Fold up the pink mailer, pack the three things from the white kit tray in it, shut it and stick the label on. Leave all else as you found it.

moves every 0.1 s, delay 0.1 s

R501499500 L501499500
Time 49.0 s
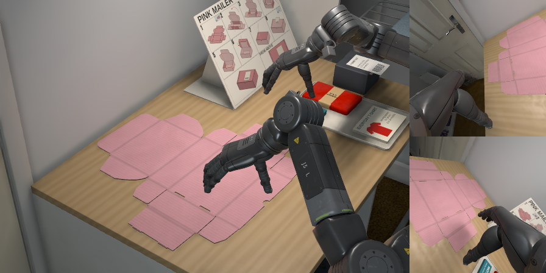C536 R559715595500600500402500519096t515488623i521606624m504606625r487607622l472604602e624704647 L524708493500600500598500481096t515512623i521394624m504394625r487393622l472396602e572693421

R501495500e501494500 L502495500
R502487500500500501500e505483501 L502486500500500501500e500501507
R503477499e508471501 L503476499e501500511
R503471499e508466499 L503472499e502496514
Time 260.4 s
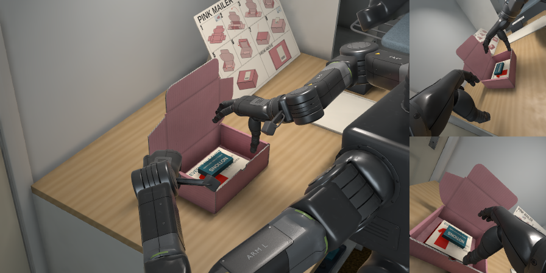C536 R524722558470593522425463555096t515487623i521606624m504607626r487607622l472605602e603695598 L489718503501594534498534406082t515502625i523404626m506406625r490462576l479463564e502680388

Lt500506499i499494499r496441522l492437525
Lr502470504l494452502
Lr502486498l500480495
Ll500493497
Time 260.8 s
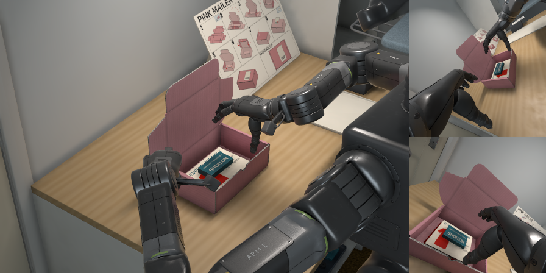C536 R524722558470593522425463555096t515487623i521606624m504607626r487607622l472605602e603695598 L489718503501594534498534406096t515513623i521395624m504394626r486399623l472405607e502680388

Lr500495499l500495497
hold
hold
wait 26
Le499494501
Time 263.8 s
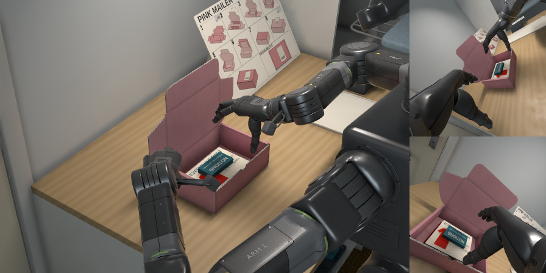C536 R524722558470593522425463555096t515487623i521606624m504607626r487607622l472605602e603695598 L489718503501594534498534406096t515513623i521396625m504394626r487393622l472398603e502680388

hold
hold
Le499493500
hold
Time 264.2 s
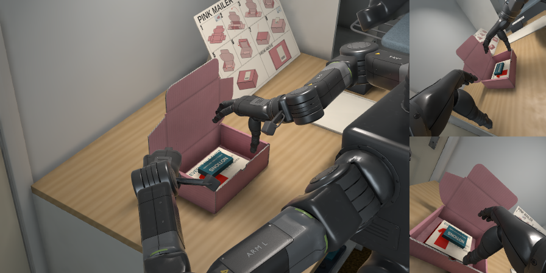C536 R524722558470593522425463555096t515487623i521606624m504607626r487607622l472605602e603695598 L489718503501594534498534406096t515513623i521396625m504394626r487393622l472398603e502677388

hold
hold
hold
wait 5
R497488503505500506500t500502501i500498501m500498500r500498500l500499501 L502503506501504500500t500496501i500504501m500504500r500504500l500504502
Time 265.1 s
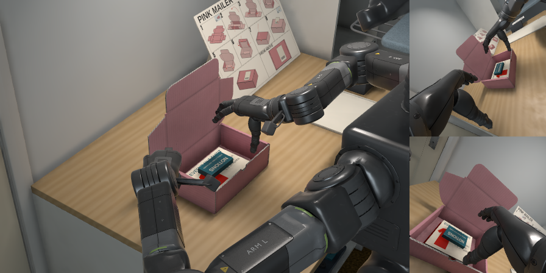C536 R524722558470593522425463555096t515487623i521606624m504607626r487607622l472605602e603695598 L489718503501594534498534406096t515513623i521396625m504394626r487393622l472398603e502676388

R493477507509500512500t500505502i500496502m500495500r500496500l500497502 L504508511501507499500t500491502i500509501m500509500r500510500l500508504
R491471509511500515500r500496500 L505511514501509499500t500488501i500510500m500511500r500511500l500511505
R491473510512500516500i500497501e500492502 L504511515501509500500t500487501m500511500r500511500l500512503
R491478509512500516500e500493502 L504510515501509500500t500489500i500502498m500512500r500511500l500511502
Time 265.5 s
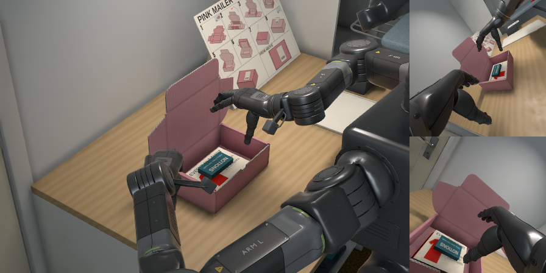C536 R521715561459586531431448551096t515491624i521603625m504602625r487603622l472602603e603693599 L490721506504594535491535407085t515504625i521406628m504402625r487402622l472406607e499680392

R491481509512500516500 L504510515502509500500t500490500i500506499m500512500r500511500l500505500
R490483509511500515500 L504510514502510500500t500490500i500511500m500511500r500511500l500502500
R490483509511500515500 L504510514501510500500t500497500i500510500m500505500r500505500
R491484509512500515500 L504510514501509500500t500498500i500504500m500503500r500503500
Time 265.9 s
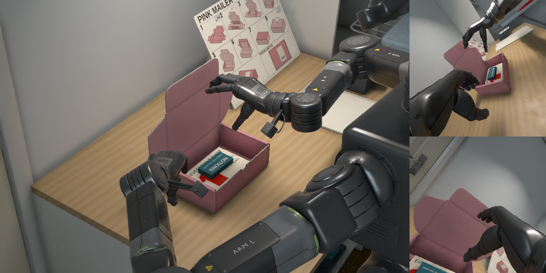C536 R516707565442569543445428541094t515492624i521601626m504602626r487603622l472602604e603692599 L491725512509593536479537410060t515491625i521414626m504417626r487416622l472416609e496686398

R491485509512500516500t500501500i500498500m500498500r500498500l500498501e499499500 L505511514501509499500r500501500
R490487509512500516500t500504501i500498501m500499500 L505511514501509499500t500491499i500504499m500504499
R490490509512500516500t499501500i500499500m500499500r500499500 L505510515501509500500t500498500i500501500m500501500
R490494510512500516500t500504501i500498500m500499500r500499500 L504510515502509500500t500494500i500504500m500502500
